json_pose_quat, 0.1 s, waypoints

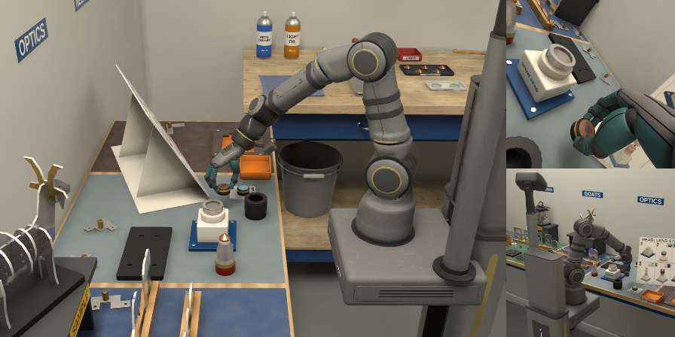R 442 -120 925, 1 1 -100, 95 31 1, 25, tips 12 21 104, 18 59 105, 3 59 105. Base. Camera 398 1150 1648, -2 -88 -47, -100 2 1
{"arm": {"position": [0.442, -0.120, 0.925], "rotation": [0.002, 0.588, 0.809, 0.006], "gripper": 0.025, "thumb": [0.012, 0.021, 0.104], "index": [0.018, 0.059, 0.105], "middle": [0.003, 0.059, 0.105]}, "base": [0.000, 0.000, 0.000]}

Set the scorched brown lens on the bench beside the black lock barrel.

{"arm": {"position": [0.442, -0.130, 0.875], "rotation": [0.001, 0.600, 0.800, 0.002], "gripper": 0.011, "thumb": [0.013, 0.034, 0.101], "index": [0.017, 0.049, 0.103], "middle": [0.003, 0.055, 0.104]}}
